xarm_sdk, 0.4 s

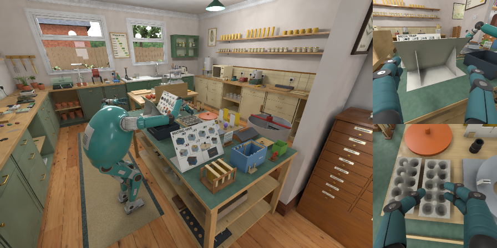R 797 -180 148, 62 -4 -78, -6 -100 0, 36, tips 0 -27 146, 12 26 147, -12 26 147. L 340 466 240, 88 -47 -7, -47 -88 -6, 126, tips 0 75 145, 12 -74 147, -12 -74 147. Base. Camera -357 -1364 792, 61 67 -43, 73 -68 -1
right.set_servo_cartesian([797.4, -179.5, 148.4, -179.9, -38.7, -3.5])
right.set_gripper_position(242)
right.move_thumb(0.0, -27.1, 145.6)
right.move_index(11.5, 25.9, 146.9)
right.move_middle(-11.5, 25.8, 146.9)
left.set_servo_cartesian([340.0, 465.7, 240.1, -139.3, -84.7, -68.8])
left.set_gripper_position(850)
left.move_thumb(0.0, 75.2, 145.4)
left.move_index(11.5, -74.1, 146.5)
left.move_middle(-11.5, -74.1, 146.5)
base.move(0.0, 0.0, 0.0)

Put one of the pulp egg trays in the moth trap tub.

right.set_servo_cartesian([803.9, -179.4, 111.9, -179.9, -38.6, -3.4])
right.set_gripper_position(243)
right.move_thumb(0.0, -27.4, 145.6)
right.move_index(11.5, 26.1, 146.9)
right.move_middle(-11.5, 25.9, 146.8)
left.set_servo_cartesian([340.2, 465.7, 239.9, -139.5, -84.7, -68.7])
